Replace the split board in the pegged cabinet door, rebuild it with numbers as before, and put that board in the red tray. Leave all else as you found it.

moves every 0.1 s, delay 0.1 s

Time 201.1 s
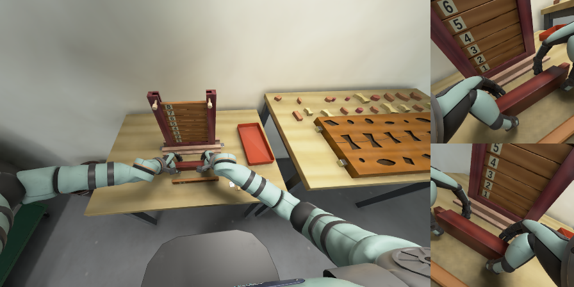C553 R489651329461592497492500600049t513508604i518570606m503570606e570620266 L461651326539592503507500400049t513491604i518430605m504430605e388577269

L501499499
hold
Lt501491501i500506500m500506501
Lt502481501i500512501m500512502
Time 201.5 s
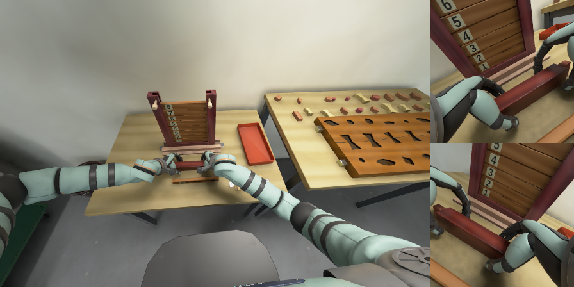C553 R489652329461592497492500600049t513508604i518570606m503570606e570620266 L461652326539592503507500400049t513491604i518430605m504430605e388578269

Li500512500m500512501
Lt501488500i500513500m500513500
Lt501491499i499511499m500511499
Lt501486497i499514498m500515497
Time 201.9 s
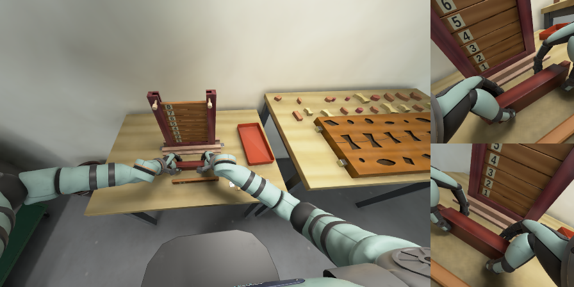C553 R489652329461592497492500600049t513508604i518570606m503570606e570620266 L461652326539592503507500400026t515479606i518440606m504440607e388578269

Lt501483496i499516497
Lt500481495
Lt499478494
Lt499475493
